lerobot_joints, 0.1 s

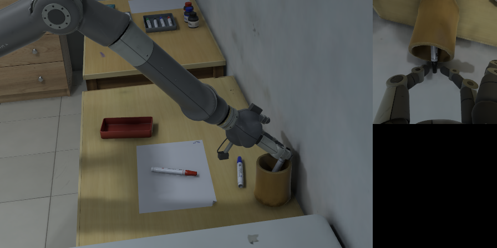R joints 15 59 10 81 -15 -11 -92, 906 -88 146, 78 1 -63, -11 99 -12, 25, tips 0 -25 176, 30 124 158, 0 23 178, -30 125 157. Torso joints 765. Camera 519 -1202 956, 10 84 -53, 99 -15 -4
{"j1.pos": 14.7, "j2.pos": 58.6, "j3.pos": 9.7, "j4.pos": 80.8, "j5.pos": -14.8, "j6.pos": -10.8, "j7.pos": -92.0, "grip.pos": 17, "thumb_x.pos": 0.0, "thumb_y.pos": -25.4, "thumb_z.pos": 175.9, "index_x.pos": 30.3, "index_y.pos": 123.5, "index_z.pos": 158.1, "middle_x.pos": 0.0, "middle_y.pos": 23.4, "middle_z.pos": 177.8, "ring_x.pos": -30.3, "ring_y.pos": 124.7, "ring_z.pos": 156.8, "t1.pos": 764.7}

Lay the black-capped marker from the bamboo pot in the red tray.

{"j1.pos": 14.5, "j2.pos": 60.0, "j3.pos": 9.8, "j4.pos": 78.8, "j5.pos": -15.2, "j6.pos": -10.1, "j7.pos": -92.1, "grip.pos": 13, "thumb_x.pos": 0.0, "thumb_y.pos": -21.4, "thumb_z.pos": 175.9, "index_x.pos": 30.3, "index_y.pos": 124.5, "index_z.pos": 157.1, "middle_x.pos": 0.0, "middle_y.pos": 19.4, "middle_z.pos": 177.8, "ring_x.pos": -30.3, "ring_y.pos": 124.7, "ring_z.pos": 156.7, "t1.pos": 764.8}
